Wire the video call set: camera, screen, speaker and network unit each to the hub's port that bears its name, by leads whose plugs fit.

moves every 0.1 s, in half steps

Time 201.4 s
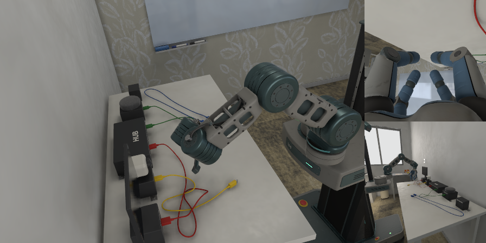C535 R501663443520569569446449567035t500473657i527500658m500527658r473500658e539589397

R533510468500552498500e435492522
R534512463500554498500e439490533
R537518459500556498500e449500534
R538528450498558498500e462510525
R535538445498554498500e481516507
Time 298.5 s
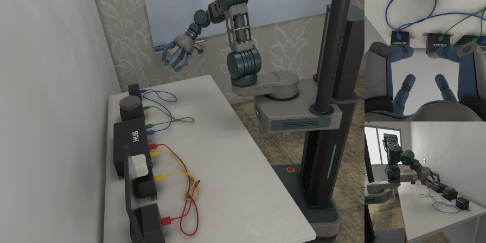C535 R464645579432570477475449418067t500457658i543500658m500543658r457500658e540568547

hold
hold
hold
hold
hold
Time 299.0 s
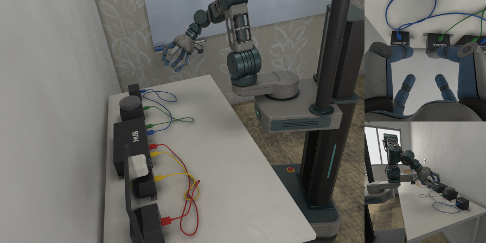C535 R464645579432570477475449418067t500457658i543500658m500543658r457500658e540568547

done
